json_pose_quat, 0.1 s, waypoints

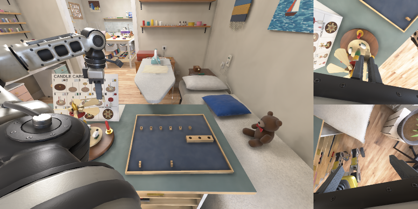R 300 -320 454, 0 0 -100, 0 -100 0, 110. L 202 564 284, -14 6 -99, -37 -93 0, 11. Base. Head 50 34. Camera 97 68 538, 53 63 -56, 77 -64 0
{"right": {"position": [0.300, -0.320, 0.454], "rotation": [0.000, -1.000, 0.000, 0.000], "gripper": 0.110}, "left": {"position": [0.202, 0.564, 0.284], "rotation": [0.016, -0.979, 0.190, 0.075], "gripper": 0.011}, "base": [0.000, 0.000, 0.000], "head": [0.871, 0.593]}

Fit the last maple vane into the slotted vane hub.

{"right": {"position": [0.299, -0.320, 0.455]}, "left": {"position": [0.159, 0.585, 0.296], "rotation": [0.007, -0.994, 0.076, 0.079], "gripper": 0.000}, "base": [0.000, 0.000, -0.001], "head": [0.862, 0.593]}
